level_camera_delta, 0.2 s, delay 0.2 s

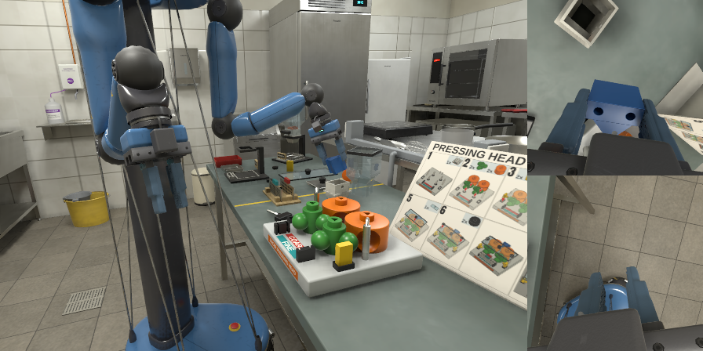R -158 177 467, 20 94 -27, -76 -2 -64, 26. L 230 239 1007, 33 94 -7, 80 -32 -50, 55. Base. Camera 1208, -1 28 96, 100 3 0

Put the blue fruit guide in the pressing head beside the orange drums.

R500498504500500500500 L501487498500503500491 B500500500
